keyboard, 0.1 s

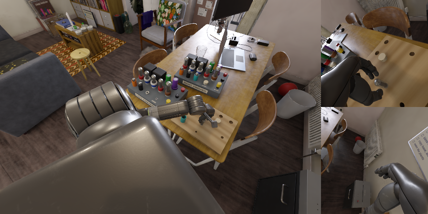R 597 117 33, 0 100 0, 85 0 53, 96, tips 15 -12 123, 21 106 124, 4 106 125, -13 107 122, -28 104 102. L 245 634 363, 0 100 0, -85 0 -53, 31, tips 15 -24 124, 24 -70 125, 6 -70 125, -10 -40 66, -21 -39 59. Base. Head 58 54. Camera 1452, 0 81 58, 100 0 0

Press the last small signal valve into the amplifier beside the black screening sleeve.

L> f3 x15 thumb 0 -5 0 index 0 5 0 middle 0 5 0
